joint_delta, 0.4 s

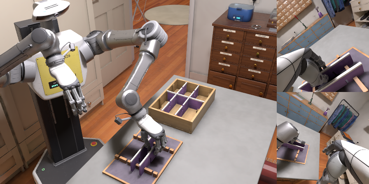R joints 95 59 -48 107 -101 102 -115, 550 -119 309, 0 0 -100, 100 0 0, 104, tips 9 -10 133, 25 112 135, 7 113 135, -11 113 131. L joints 105 43 -113 105 61 -66 117, 725 103 66, 4 1 -100, -93 -37 -5, 13, tips 16 -36 134, 25 -66 136, 6 -65 135, -12 -66 131. Torso joints 597. Base. Camera 1366 -418 893, -68 49 -55, 60 80 -3

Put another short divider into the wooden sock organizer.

L499500500500499500501487t501493500i500509500m500507501r500508500 B500500500
